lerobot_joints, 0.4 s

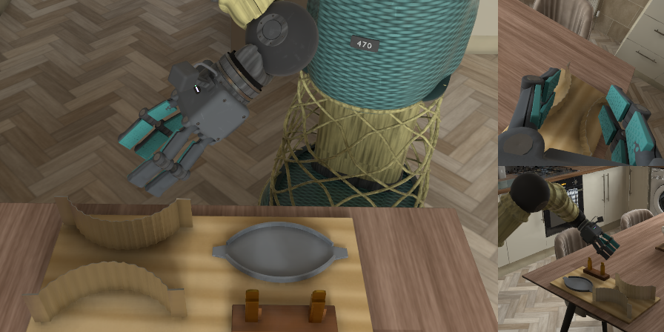R joints 138 21 46 107 82 84 122, 798 -162 243, 52 -58 -62, -75 -66 0, 64. Torso joints 457. Camera 1210 147 710, -67 -27 -69, -39 92 2
{"j1.pos": 137.7, "j2.pos": 20.5, "j3.pos": 45.7, "j4.pos": 107.0, "j5.pos": 82.0, "j6.pos": 83.8, "j7.pos": 121.9, "grip.pos": 57, "t1.pos": 456.8}

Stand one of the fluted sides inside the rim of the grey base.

{"j1.pos": 133.2, "j2.pos": 24.4, "j3.pos": 44.8, "j4.pos": 98.3, "j5.pos": 83.8, "j6.pos": 80.7, "j7.pos": 115.1, "grip.pos": 57, "t1.pos": 456.4}
